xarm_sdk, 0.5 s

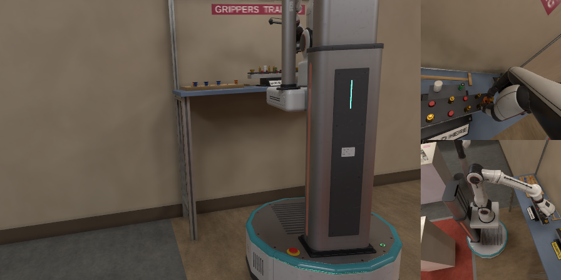R 567 -58 996, 4 -1 -100, 88 -48 4, 0, tips 30 50 177, 30 85 181, 8 57 91, -14 54 84, -30 53 77. Base. Camera -1214 513 934, 98 -4 -21, -5 -100 -5
arm.set_servo_cartesian([567.2, -57.7, 996.5, 177.6, -0.4, 61.2])
arm.set_gripper_position(0)
arm.move_thumb(30.3, 50.5, 177.1)
arm.move_index(29.8, 84.5, 180.6)
arm.move_middle(7.8, 57.2, 90.6)
arm.move_ring(-13.6, 53.7, 84.2)
arm.move_little(-30.2, 53.3, 77.0)
base.move(0.0, 0.0, 0.0)

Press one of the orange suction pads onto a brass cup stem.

arm.set_servo_cartesian([566.7, -60.3, 991.2, 175.1, -4.7, 61.1])
arm.move_thumb(31.4, 64.7, 172.5)
arm.move_index(29.1, 73.3, 177.4)
arm.move_middle(7.8, 56.5, 91.2)
arm.move_ring(-13.8, 53.9, 83.5)
arm.move_little(-29.5, 53.2, 77.4)
